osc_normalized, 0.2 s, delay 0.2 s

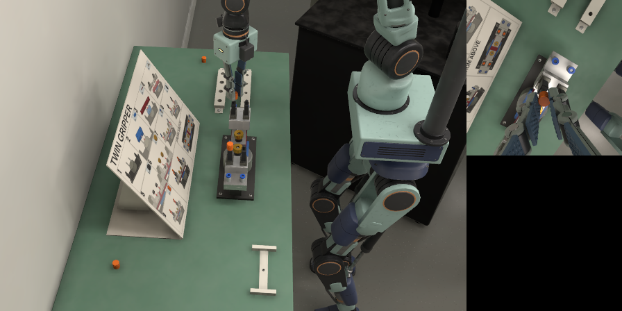R 421 33 206, -1 0 -100, -70 -72 0, 15. Base. Camera 360 1154 1144, 4 -69 -73, -100 -7 1

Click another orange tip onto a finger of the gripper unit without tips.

[-0.001, -0.001, -0.027, 0.000, 0.000, 0.000, 0.89, 0.000, 0.000, 0.000]
